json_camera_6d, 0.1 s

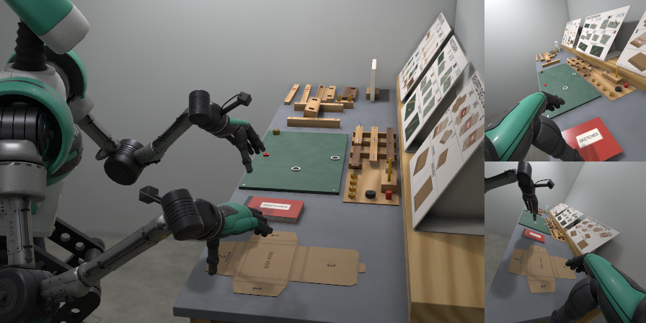R -17 158 1224, 12 73 67, 62 -59 53, 96, tips 15 -12 123, 21 106 124, 4 106 125, -13 107 122, -28 104 102. L 31 -9 1655, 45 84 29, -25 43 -87, 96, tips 15 12 123, 21 -106 124, 4 -106 125, -13 -107 122, -28 -104 102. Base. Camera 724, -2 -93 -35
{"right": {"position": [-0.017, 0.158, 1.224], "rotation": [-0.779, -0.349, 0.521, 0.615, -0.587, 0.527], "gripper": 0.096, "thumb": [0.015, -0.012, 0.123], "index": [0.021, 0.106, 0.124], "middle": [0.004, 0.106, 0.125], "ring": [-0.013, 0.107, 0.122], "little": [-0.028, 0.104, 0.102]}, "left": {"position": [0.031, -0.009, 1.655], "rotation": [0.854, -0.320, -0.410, -0.254, 0.433, -0.865], "gripper": 0.096, "thumb": [0.015, 0.012, 0.123], "index": [0.021, -0.106, 0.124], "middle": [0.004, -0.106, 0.125], "ring": [-0.013, -0.107, 0.122], "little": [-0.028, -0.104, 0.102]}, "base": [0.000, 0.000, 0.000]}

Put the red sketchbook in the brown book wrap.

{"right": {"position": [-0.020, 0.172, 1.220], "rotation": [-0.836, -0.187, 0.516, 0.511, -0.607, 0.608], "gripper": 0.096, "thumb": [0.015, -0.012, 0.123], "index": [0.021, 0.106, 0.124], "middle": [0.004, 0.106, 0.125], "ring": [-0.013, 0.107, 0.122], "little": [-0.028, 0.104, 0.102]}, "left": {"position": [0.035, 0.018, 1.650], "rotation": [0.894, -0.233, -0.382, -0.254, 0.439, -0.862], "gripper": 0.096, "thumb": [0.015, 0.012, 0.123], "index": [0.021, -0.106, 0.124], "middle": [0.004, -0.106, 0.125], "ring": [-0.013, -0.107, 0.122], "little": [-0.028, -0.104, 0.102]}, "base": [0.000, 0.000, 0.000]}
